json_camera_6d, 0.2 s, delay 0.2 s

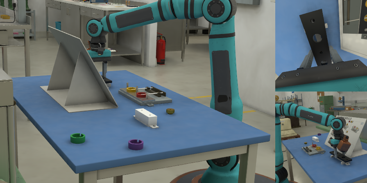R -181 -68 2085, -3 97 25, -89 9 -44, 52. Camera 476, 3 -97 -24
{"arm": {"position": [-0.181, -0.068, 2.085], "rotation": [0.448, 0.231, -0.864, -0.894, 0.089, -0.440], "gripper": 0.052}}

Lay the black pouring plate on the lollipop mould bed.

{"arm": {"position": [-0.139, -0.090, 2.021], "rotation": [0.448, 0.232, -0.863, -0.894, 0.088, -0.440], "gripper": 0.043}}
